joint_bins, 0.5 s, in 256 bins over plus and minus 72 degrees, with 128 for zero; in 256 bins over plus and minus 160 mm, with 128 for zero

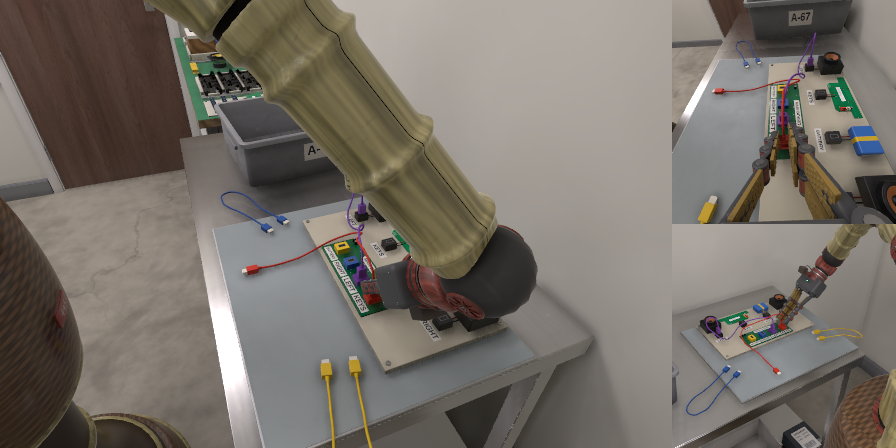R joints 29 57 20 62 40 72 38, 661 -153 65, 0 70 -71, 100 0 0, 14. Torso joints 243. Camera 442 -543 507, 29 75 -59, 93 -36 0

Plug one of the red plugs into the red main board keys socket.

128 126 128 129 128 129 129 56 128
